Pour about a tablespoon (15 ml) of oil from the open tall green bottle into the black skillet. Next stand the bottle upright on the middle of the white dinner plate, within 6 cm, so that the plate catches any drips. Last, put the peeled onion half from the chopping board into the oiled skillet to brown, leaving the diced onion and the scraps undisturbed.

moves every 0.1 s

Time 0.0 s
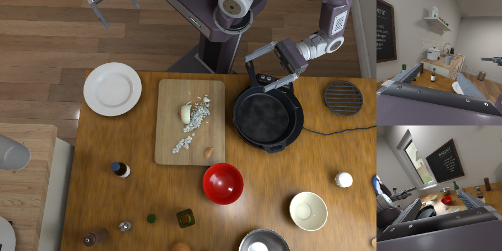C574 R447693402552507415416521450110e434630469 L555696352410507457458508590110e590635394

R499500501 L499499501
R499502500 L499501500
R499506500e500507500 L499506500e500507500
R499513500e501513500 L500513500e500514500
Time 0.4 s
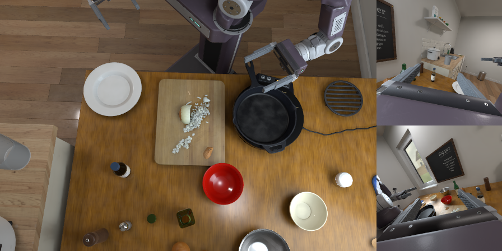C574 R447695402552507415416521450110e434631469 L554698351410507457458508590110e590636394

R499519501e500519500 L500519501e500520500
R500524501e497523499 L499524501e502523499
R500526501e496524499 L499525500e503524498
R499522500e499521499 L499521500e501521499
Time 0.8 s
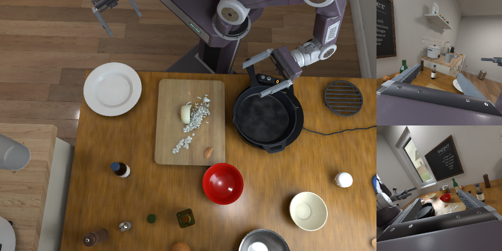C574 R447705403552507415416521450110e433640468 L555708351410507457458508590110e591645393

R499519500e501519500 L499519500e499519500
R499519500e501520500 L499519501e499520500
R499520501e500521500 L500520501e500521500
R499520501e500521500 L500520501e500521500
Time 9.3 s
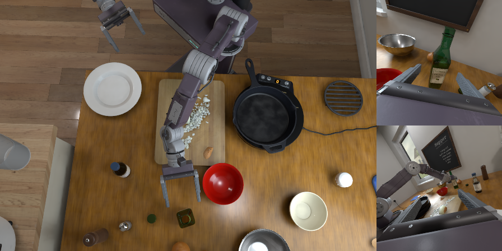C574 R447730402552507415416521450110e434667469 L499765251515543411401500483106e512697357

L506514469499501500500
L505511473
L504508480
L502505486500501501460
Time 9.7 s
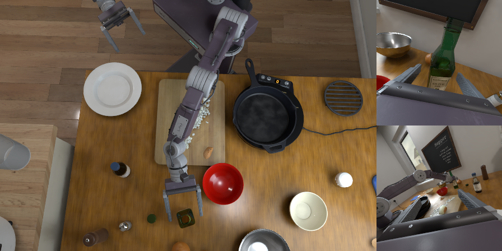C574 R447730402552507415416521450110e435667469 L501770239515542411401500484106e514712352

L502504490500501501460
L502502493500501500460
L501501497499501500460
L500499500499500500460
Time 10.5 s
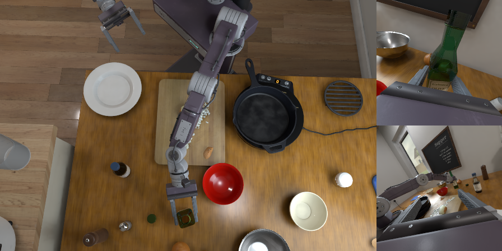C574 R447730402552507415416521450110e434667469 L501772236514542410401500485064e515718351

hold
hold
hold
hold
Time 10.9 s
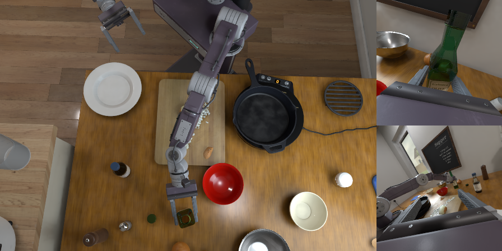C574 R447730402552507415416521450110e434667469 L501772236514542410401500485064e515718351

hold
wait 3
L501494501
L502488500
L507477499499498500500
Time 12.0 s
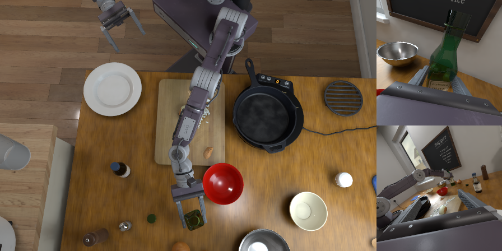C574 R447730402552507415416521450110e435667469 L511758235522540411403501476064e517707351

L555467506496484500500
L560471511495481501500
L561475516494479502500
L559481521493478504500
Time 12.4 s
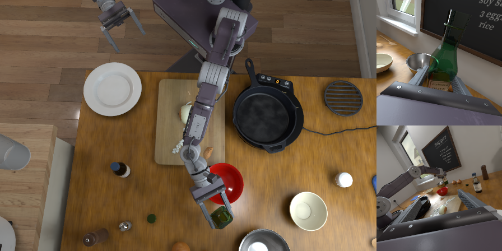C574 R447730402553507415416521450110e434667469 L532748237541536416411498455064e523699351

L555486525491478505500
L549492528490478506500
L543497530489479506500
L538501531488480506500
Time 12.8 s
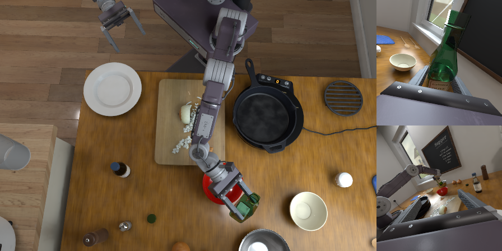C574 R447730402552507415416521450110e434667469 L554744247563531429429484431064e526695352

L533503531487480507500
L529505532485481507500
L526506532484482506500
L524507532483483506500
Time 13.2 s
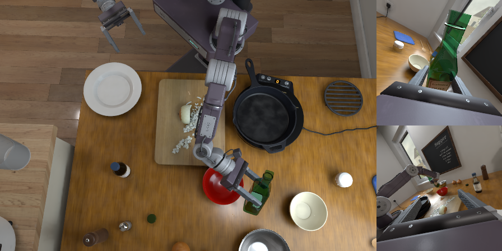C574 R447730402552507415416521450110e434667469 L570746261579524444455460420064e528696352

L522507532483484506500
L521506533482484505500
L521506533481484504490
L521505532481485504490
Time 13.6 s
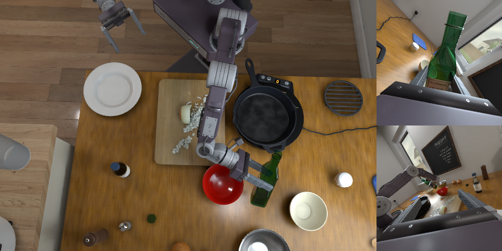C574 R447730402552507415416521450110e434667469 L579750273589518458478437426060e529697351

L521504533481486504490
L522503534480486503490
L523502535480485502500
L524502535481485502500
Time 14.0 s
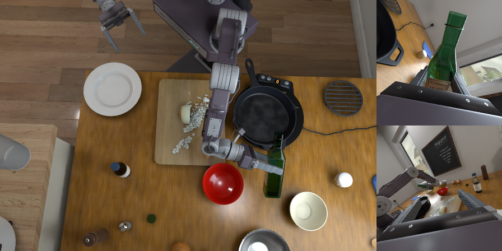C574 R447730402552507415416521450110e434667469 L587752285595513470493419441060e531698350

L524501536481486501500
L523501535482487501500
L521501533484488501500
L518502529487489501500
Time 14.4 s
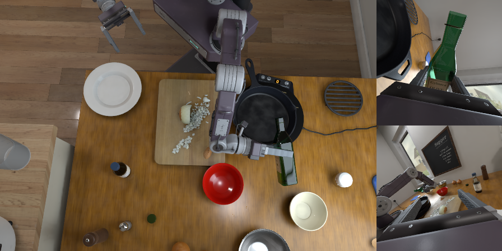C574 R447730402552507415416521450110e434667469 L597753299599509487504407464060e535698349

L515503524490491501500
L510502518493494500500
L506501512495496500500
L503500507
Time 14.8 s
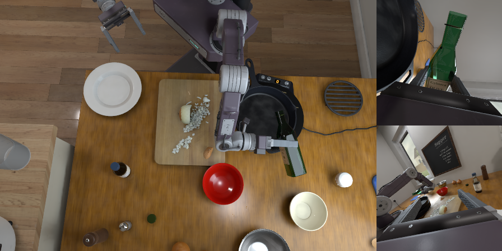C574 R447730402552507415416521450110e434667469 L603755308600509498509403478060e538698349

L501498503
L500497501499500500500
hold
hold
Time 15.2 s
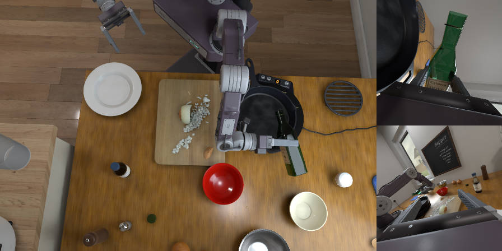C574 R447730402552507415416521450110e434667469 L604755309599510498509403479060e538698349

L500498502499500499500
L500494502497500497500
L499487501492501495500
L499484500490501494500
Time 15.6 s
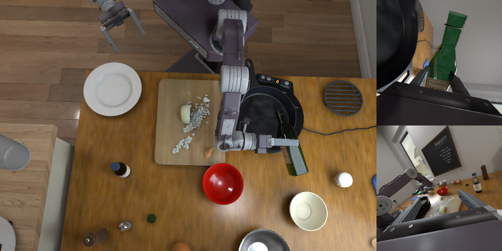C574 R447730402552507415416521450110e434667469 L604754309600507498507402482060e538698349

L500485501491500496500
L500488502492500497500
L500490502493500498500
L500492502495500498500
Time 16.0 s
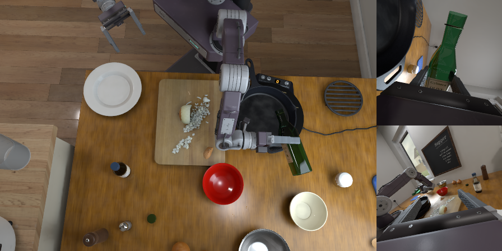C574 R447730402552507415416521450110e434667469 L604749308600501496501400495060e538697349

L500493502496500498500
L500494502497500499500
L500495502497500499500
hold
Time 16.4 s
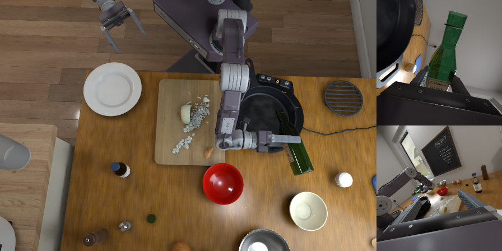C574 R447730402552507415416521450110e434667469 L604747308600500496500400500060e538697350

L500497502
L500497502499500500500
hold
L499497501
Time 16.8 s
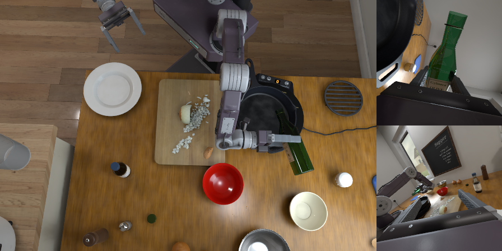C574 R447730402552507415416521450110e434667469 L604747309600500496500400500060e538697350

hold
hold
hold
hold
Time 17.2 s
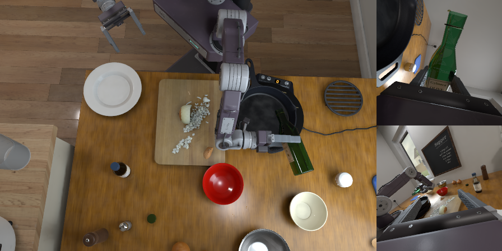C574 R447730402552507415416521450110e434667469 L603747308600500496500400500060e538697350

hold
L500497503
L499497503
hold
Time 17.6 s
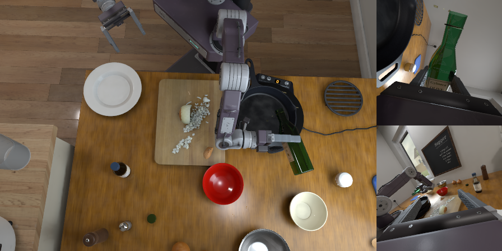C574 R447730402552507415416521450110e434667469 L603747309600500496500400500060e538696350

hold
hold
hold
hold
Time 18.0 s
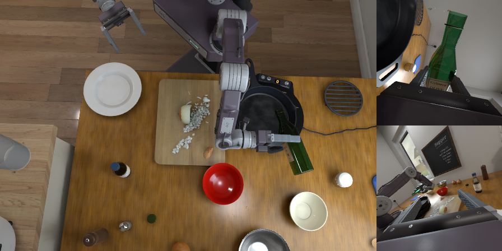C574 R447730402552507415416521450110e434667469 L603747309600500496500400500060e538696350

hold
hold
hold
hold
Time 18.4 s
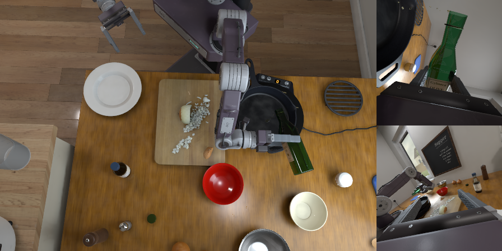C574 R447730402552507415416521450110e434667469 L603747309600500496500400500060e538696350

hold
hold
hold
hold
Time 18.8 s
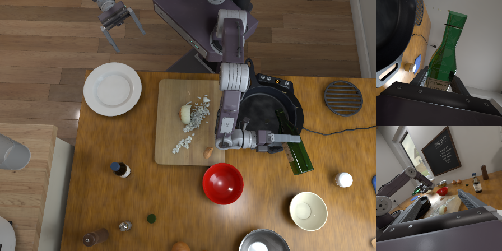C574 R447730402552507415416521450110e434667469 L603747309600500496500400500060e538696350

hold
hold
hold
hold
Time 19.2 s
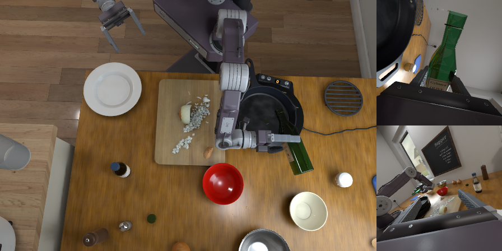C574 R447730402552507415416521450110e434667469 L603747309600500496500400500060e538696350

hold
hold
hold
hold
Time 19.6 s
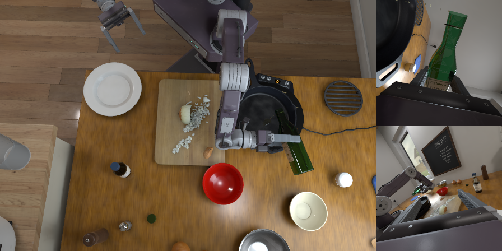C574 R447730402552507415416521450110e434667469 L603747309600500496500400500060e538696350

hold
hold
hold
hold
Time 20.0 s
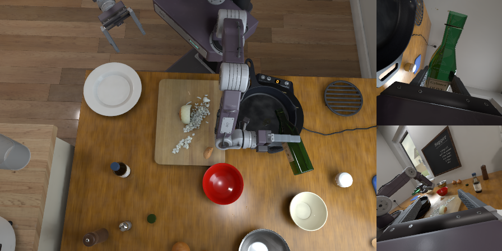C574 R447730402552507415416521450110e434667469 L603747309600500496500400500060e538696350

hold
hold
L500497502499500499500
L500497502498500499500
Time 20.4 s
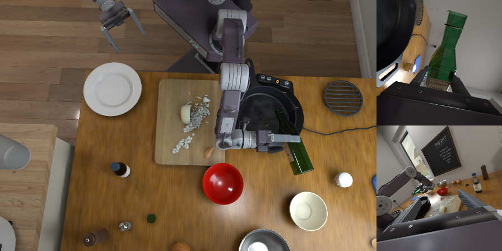C574 R447730402552507415416521450110e434667469 L603747309600499496499400501060e538696350

hold
hold
hold
hold
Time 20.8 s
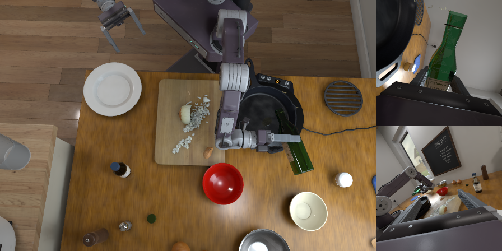C574 R447730402552507415416521450110e434667469 L603747309600499496499400502060e538696350

hold
hold
hold
hold
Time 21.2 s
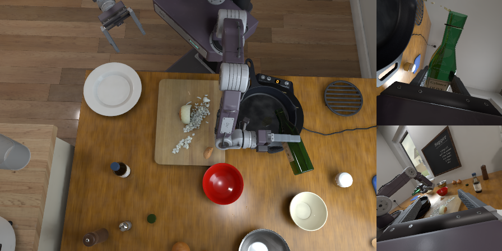C574 R447730402552507415416521450110e434667469 L603747309600499496499400502060e538696350

hold
hold
hold
hold
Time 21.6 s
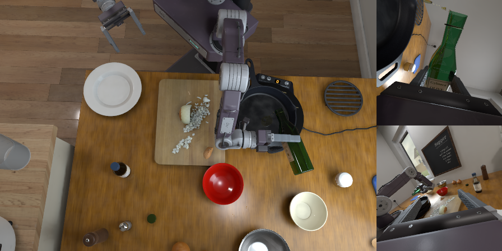C574 R447730402552507415416521450110e434667469 L603747309600499496499400502060e538696350

hold
hold
hold
hold
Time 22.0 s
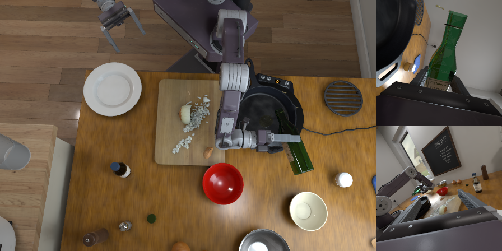C574 R447730402552507415416521450110e434667469 L603747309600499496499400502060e538696350

hold
hold
hold
hold
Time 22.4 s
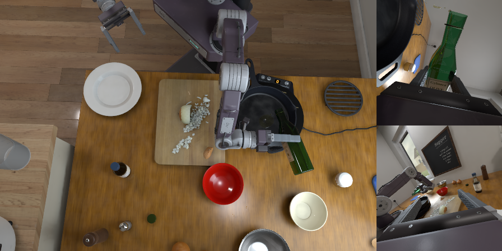C574 R447730402552507415416521450110e434667469 L603747309600499496499400502060e538696350

hold
hold
hold
hold
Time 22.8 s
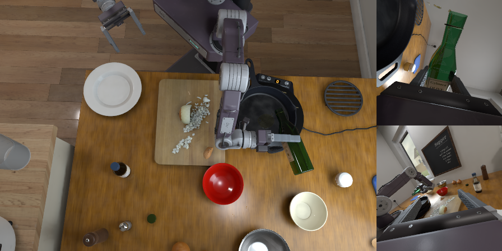C574 R447730402552507415416521450110e434667469 L603747309600499496499400502060e538696350

hold
hold
hold
hold
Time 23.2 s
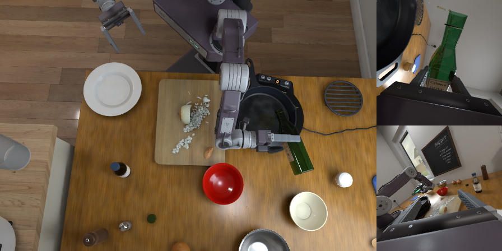C574 R447730402552507415416521450110e434667469 L603747309600499496499400502060e538696350

hold
hold
hold
hold
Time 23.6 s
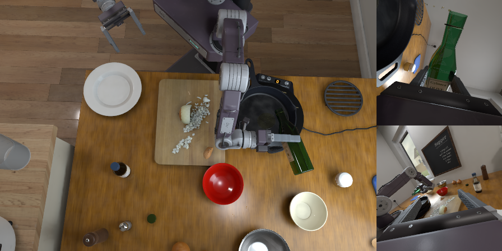C574 R447730402552507415416521450110e434667469 L603747309600499496499400502060e538696350

hold
hold
hold
hold
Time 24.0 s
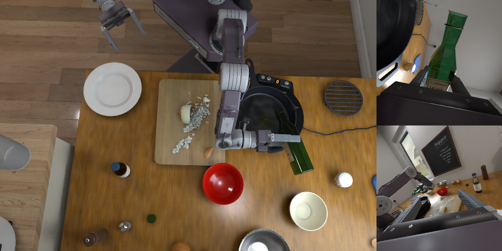C574 R447730402552507415416521450110e434667469 L603747309600499496499400502060e538696350

hold
hold
hold
hold
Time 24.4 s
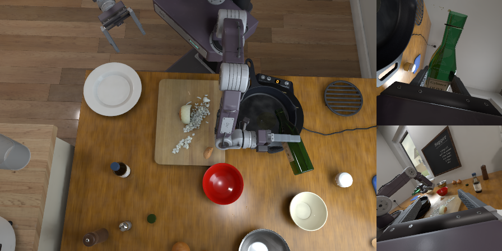C574 R447730402552507415416521450110e434667469 L603747309600499496499400502060e538696350

hold
hold
hold
hold
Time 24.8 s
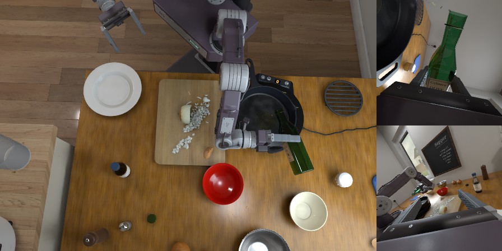C574 R447730402552507415416521450110e434667469 L603747309600499496499400502060e538696350

L500504501505500501500
L500511501511500503500
L500514501513500504500
L500514502512500504500
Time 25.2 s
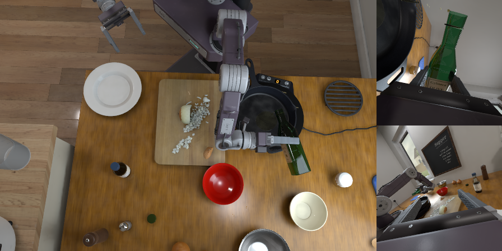C574 R447730402552507415416521450110e434667469 L603751309600503497503401488060e538698349

L500511502510500503500
L500507502507500502500
L500502502
hold
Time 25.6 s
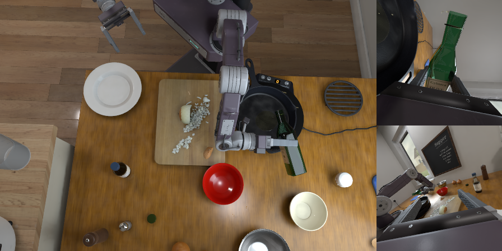C574 R447730402552507415416521450110e434667469 L603756309600507498507403477060e538699349

hold
hold
hold
hold
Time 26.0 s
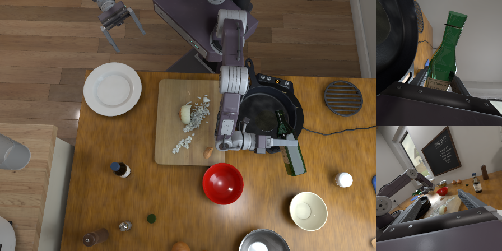C574 R447730402552507415416521450110e434667469 L603756309600507497507403477060e538699349

hold
hold
hold
hold
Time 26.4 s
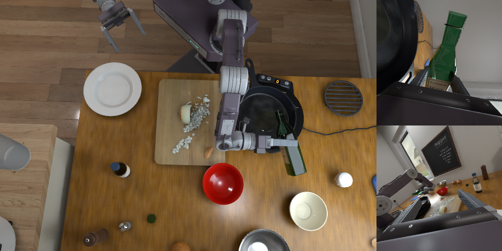C574 R447730402552507415416521450110e434667469 L603756309600507497507403477060e538699349

hold
hold
L497495504502500500500
L494491507504499500500
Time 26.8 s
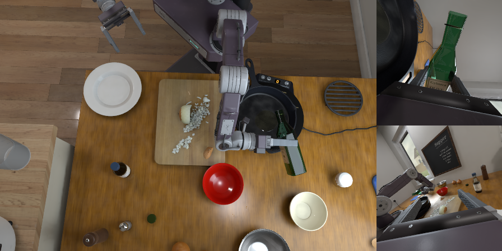C574 R447730402552507415416521450110e434667469 L603755309600508498507403475060e538699349

L490486512506498501500
L485483516509498502500
L478478519513498503500
L472475523516498504500
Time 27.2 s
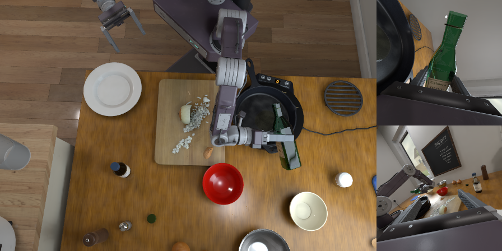C574 R447730402552507415416521450110e434667469 L598751314599511500510407464060e534691353

L466474526518500505500
L461475529520501505500
L458477531521501506500
L456481532521501506500
